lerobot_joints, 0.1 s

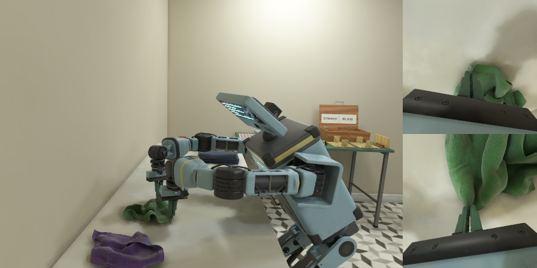R joints 125 23 -93 67 -80 84 -68, 634 -136 38, -4 15 -99, 93 35 2, 6. L joints 130 21 -99 86 -84 75 -12, 576 57 38, 7 -13 -99, 97 25 4, 3. Torso joints 310. Base. Camera 599 1206 597, -12 -98 -19, -99 12 3
{"right_j1.pos": 125.1, "right_j2.pos": 23.3, "right_j3.pos": -93.4, "right_j4.pos": 66.8, "right_j5.pos": -79.7, "right_j6.pos": 83.9, "right_j7.pos": -68.0, "right_grip.pos": 5, "left_j1.pos": 129.7, "left_j2.pos": 21.3, "left_j3.pos": -99.1, "left_j4.pos": 85.9, "left_j5.pos": -83.9, "left_j6.pos": 75.2, "left_j7.pos": -12.0, "left_grip.pos": 3, "t1.pos": 310.3, "forward.pos": 0.0, "left.pos": 0.0, "turn_left.pos": 0.0}

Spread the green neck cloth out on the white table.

{"right_j1.pos": 127.3, "right_j2.pos": 24.7, "right_j3.pos": -93.6, "right_j4.pos": 69.1, "right_j5.pos": -79.0, "right_j6.pos": 83.2, "right_j7.pos": -64.6, "right_grip.pos": 1, "left_j1.pos": 131.6, "left_j2.pos": 21.3, "left_j3.pos": -98.5, "left_j4.pos": 86.3, "left_j5.pos": -83.7, "left_j6.pos": 76.5, "left_j7.pos": -10.0, "left_grip.pos": 1, "t1.pos": 314.4, "forward.pos": -0.1, "left.pos": -0.2, "turn_left.pos": 0.0}
